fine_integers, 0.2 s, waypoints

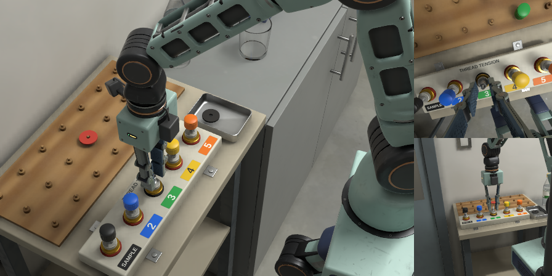R 438 88 80, 1 0 -100, -13 -99 0, 25. Camera 115 690 961, 22 -62 -76, -94 -35 1
43772,8815,7998,-31335,2067,-88,2487

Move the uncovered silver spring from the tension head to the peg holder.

43794,8822,7560,-31332,2065,-106,2486
